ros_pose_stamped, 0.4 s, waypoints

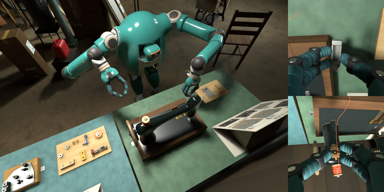R 428 -312 267, 66 24 -71, -21 97 13, 12, tips 0 -15 145, 12 14 146, -12 14 146. L 498 92 109, 4 -4 -100, 12 99 -3, 11, tips 0 14 145, 12 -14 147, -12 -14 146. Base. Camera 908 -378 867, -56 21 -80, 43 90 -6
right_pose: {position: {x: 0.4283, y: -0.3117, z: 0.2670}, orientation: {x: -0.073, y: 0.922, z: 0.099, w: 0.367}}
right_gripper: {position: 0.0119}
right_thumb: {thumb_x: 0.0000, thumb_y: -0.0150, thumb_z: 0.1453}
right_index: {index_x: 0.0115, index_y: 0.0140, index_z: 0.1465}
right_middle: {middle_x: -0.0115, middle_y: 0.0140, middle_z: 0.1465}
left_pose: {position: {x: 0.4984, y: 0.0918, z: 0.1087}, orientation: {x: 0.060, y: 0.998, z: -0.017, w: 0.021}}
left_gripper: {position: 0.0105}
left_thumb: {thumb_x: 0.0000, thumb_y: 0.0141, thumb_z: 0.1449}
left_index: {index_x: 0.0115, index_y: -0.0135, index_z: 0.1466}
left_middle: {middle_x: -0.0115, middle_y: -0.0136, middle_z: 0.1461}
base: {forward: 0.0000, left: 0.0000, turn_left: 0.000}

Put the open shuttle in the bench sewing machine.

right_pose: {position: {x: 0.4283, y: -0.3118, z: 0.2670}, orientation: {x: -0.073, y: 0.922, z: 0.100, w: 0.367}}
right_gripper: {position: 0.0117}
right_index: {index_x: 0.0115, index_y: 0.0136, index_z: 0.1470}
right_middle: {middle_x: -0.0115, middle_y: 0.0136, middle_z: 0.1470}
left_pose: {position: {x: 0.5357, y: 0.0114, z: 0.1035}, orientation: {x: 0.016, y: 0.999, z: -0.011, w: 0.041}}
left_gripper: {position: 0.0000}
left_thumb: {thumb_x: 0.0000, thumb_y: 0.0019, thumb_z: 0.1394}
left_index: {index_x: 0.0115, index_y: -0.0035, index_z: 0.1431}
left_middle: {middle_x: -0.0115, middle_y: -0.0035, middle_z: 0.1421}
base: {forward: 0.0000, left: -0.0001, turn_left: 0.000}
